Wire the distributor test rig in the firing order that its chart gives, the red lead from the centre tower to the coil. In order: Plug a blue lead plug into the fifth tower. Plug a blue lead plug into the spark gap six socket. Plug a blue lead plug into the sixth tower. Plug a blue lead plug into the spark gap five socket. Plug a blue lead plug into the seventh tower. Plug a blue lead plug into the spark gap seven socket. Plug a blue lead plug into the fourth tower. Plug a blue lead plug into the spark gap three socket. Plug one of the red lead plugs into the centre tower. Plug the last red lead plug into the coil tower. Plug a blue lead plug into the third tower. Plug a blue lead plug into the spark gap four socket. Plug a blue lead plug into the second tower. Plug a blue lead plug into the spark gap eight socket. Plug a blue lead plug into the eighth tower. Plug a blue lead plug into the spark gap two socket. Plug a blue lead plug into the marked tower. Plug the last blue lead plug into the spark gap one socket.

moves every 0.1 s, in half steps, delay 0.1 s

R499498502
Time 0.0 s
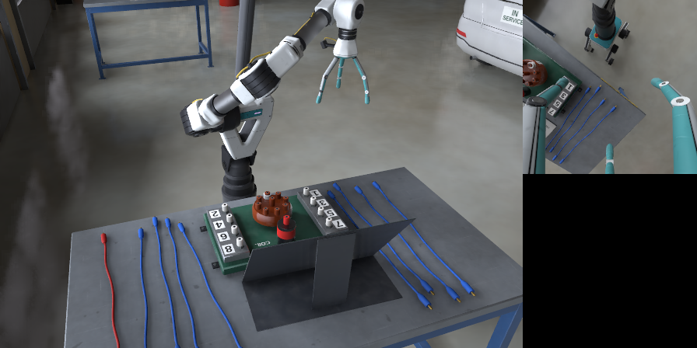C532 R568644607500600500589500545175t500404700i583548700m417548700e496613568

R498496504
R497488505e498492504
R499476506498500499500e495480509
R498464508e493466514
R498452508e492458516
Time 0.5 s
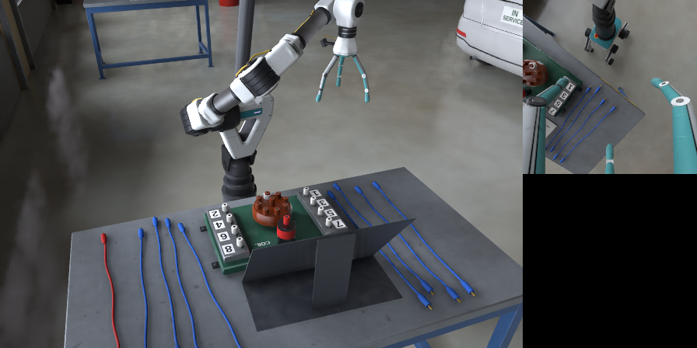C532 R568641607500600500589500545175t500404700i583548700m417548700e496610569

R499444506e491450520
R498434504e491444525
R499438502e492446523
R501442503e492450519
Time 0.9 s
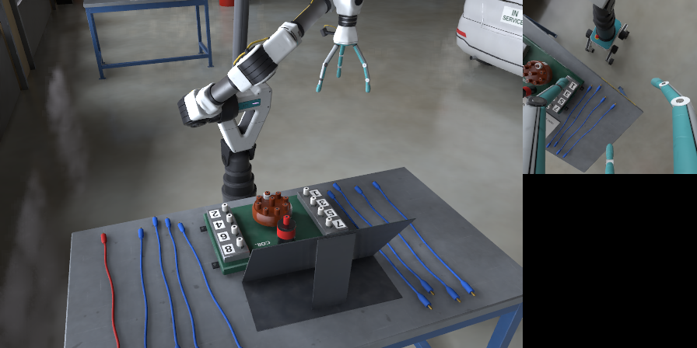C532 R568633608500600499589500545175t500404700i583548700m417548700e494603572

R501446503e493450517
R501446503e493448517
R499444502e493448517
R499446502e494450515
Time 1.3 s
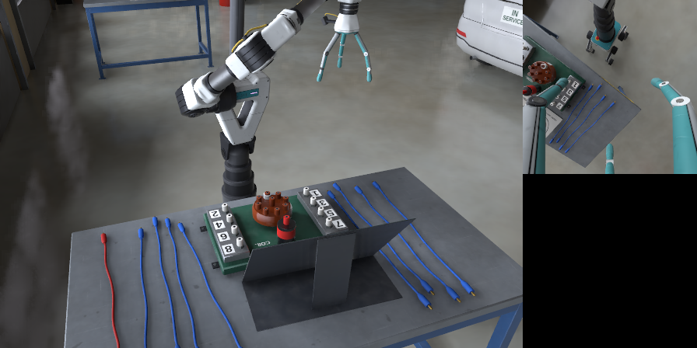C532 R568624608500600499589500545175t500404700i583548700m417548700e493594576

R500448500e495450513
R502446501e495448513
R501444503e495444513
R501442503e495444513
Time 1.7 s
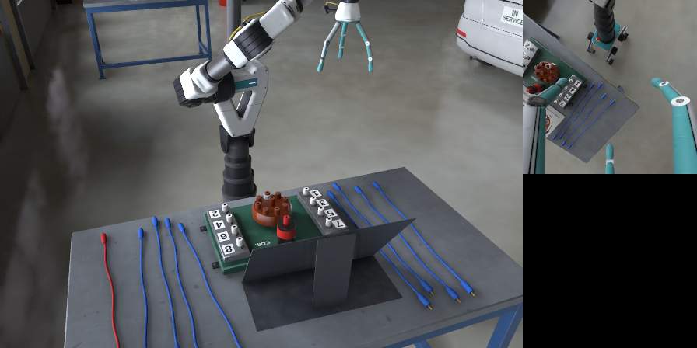C532 R568615607500600499589500545175t500404700i583548700m417548700e492586578

R499444502e494444511
R500444500e496446512
R500446500e497448510
R500444500e497448510
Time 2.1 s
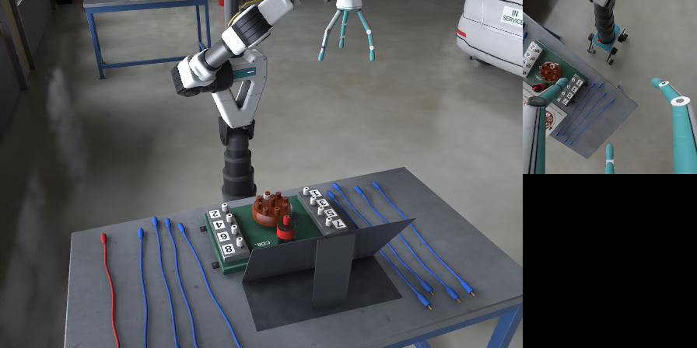C532 R568606607500600499589500545175t500404700i583548700m417548700e491576581

R502444501e499448511
R501444503e500448509
R501446503e499448506
R499446502e497446505
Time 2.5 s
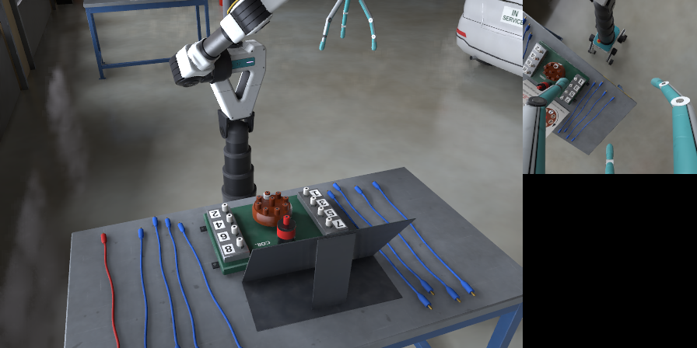C532 R568597607500600499589500545175t500404700i583548700m417548700e490568582

R500446500e499448506
R500448500e498450504
R502448501e500450504
R501448503e501448503
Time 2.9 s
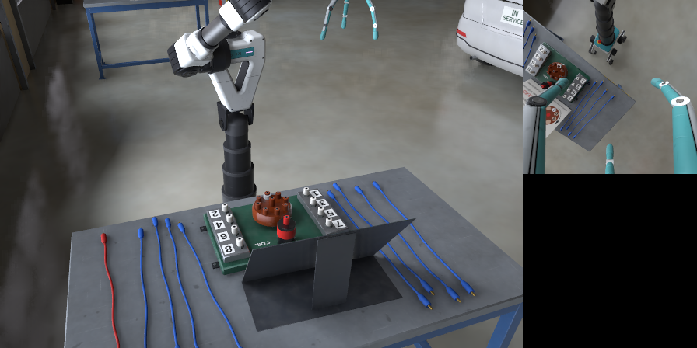C532 R568587607500600499589500545175t500404700i583548700m417548700e490557583

R501450503502500501500e500448500
R499456502e498452495
R499468502e498462495
R499480502e500478496
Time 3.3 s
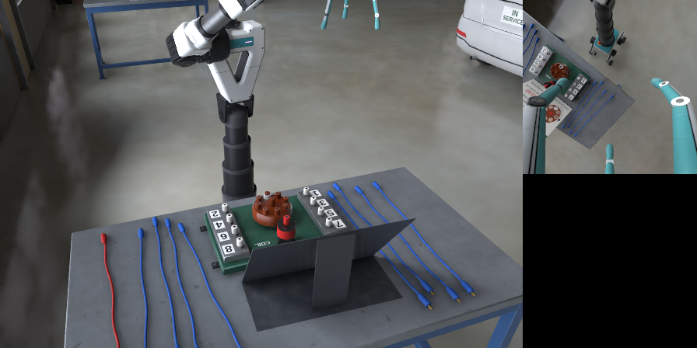C532 R568580607500600500589500545175t500404700i583548700m417548700e490549583

hold
hold
hold
hold
B501497497
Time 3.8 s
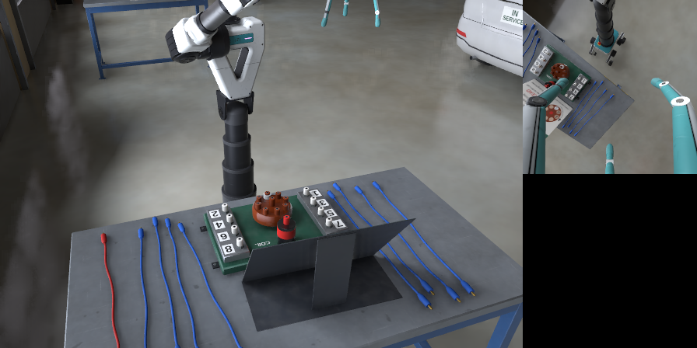C532 R568579607500600500589500545175t500404700i583548700m417548700e490548583

B505487489
B509472477
B513458466
B515447457
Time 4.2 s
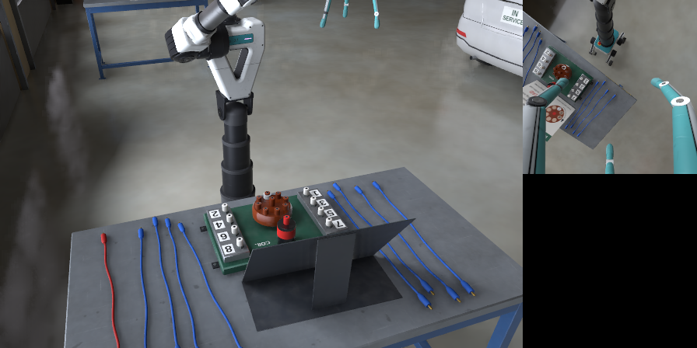C532 R566580602499600499591501542175t500404700i583548700m417548700e483547578

B517442452
B518441451
B517446454
B514455461
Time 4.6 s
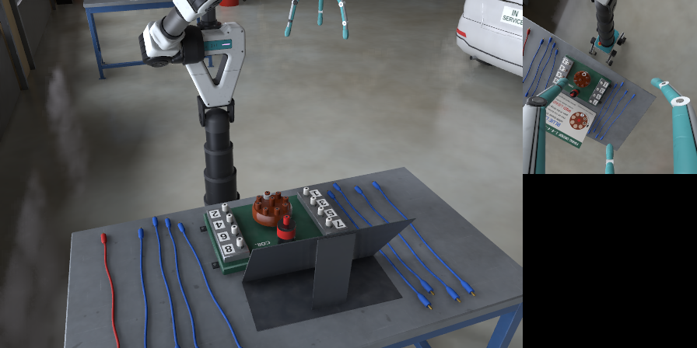C532 R535579571500600501595500530175t500404700i583548700m417548700e452547559

B511467470
B507480481
hold
hold
